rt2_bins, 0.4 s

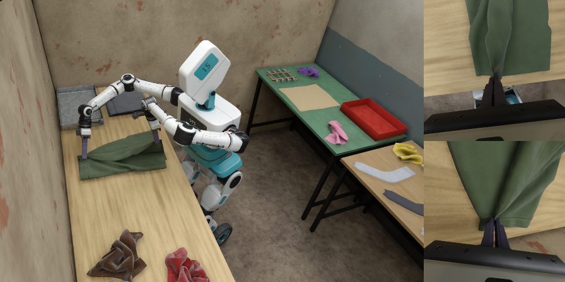R 593 -380 826, 33 32 -89, 27 87 42, 5. L 268 -148 945, -13 5 -99, -34 -94 0, 2. Base. Camera 1041 951 2134, -56 -50 -66, -73 67 11

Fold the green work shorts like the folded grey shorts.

0 128 126 128 128 128 128 242 127 127 123 128 128 128 255 128 128 128
